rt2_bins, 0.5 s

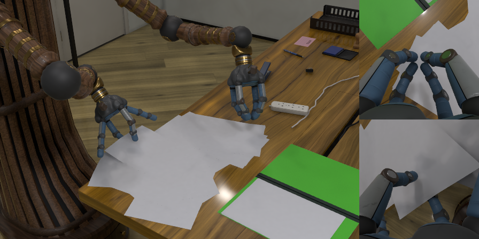R 473 7 30, 70 -2 -71, -71 1 -70, 16, tips 0 -17 179, 146 0 158, 0 19 179, -146 0 158. L 815 264 112, 41 -42 -81, -9 -90 42, 15, tips 0 17 179, 17 0 179, 0 -17 179, -18 -1 179. Base. Camera 1471 -1064 998, -50 69 -52, 82 58 -2

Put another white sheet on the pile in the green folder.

0 132 128 133 128 134 130 255 128 134 128 128 128 128 128 122 128 128 128 128 128 128 128 128 128 128 235 128 128 128 128 128 128 128 128 128 128 128 128 128 128 128
